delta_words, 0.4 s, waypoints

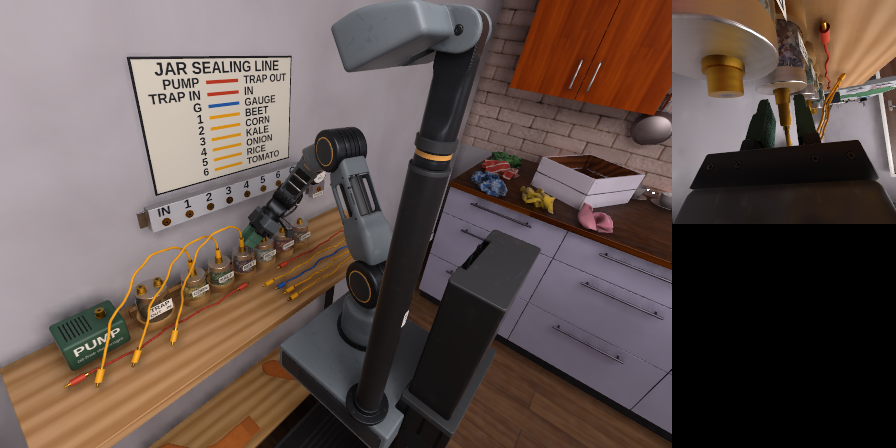R -217 632 874, -59 71 -39, 56 2 -83, 26. Base. Camera 757, 5 53 85, 99 -10 0

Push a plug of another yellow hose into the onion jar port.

R right 38 up 7 away 2 tipnear 8 cw 7 tipright 5 B500500500
